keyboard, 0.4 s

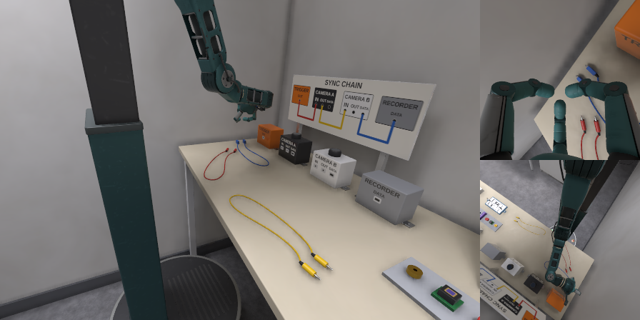R 12 238 1118, -31 74 60, 34 67 -66, 19, tips 0 -18 136, 15 9 136, -15 9 136. Base. Camera 377, 2 38 92, 100 -4 0

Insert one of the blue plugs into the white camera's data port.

B 10 0 0.3
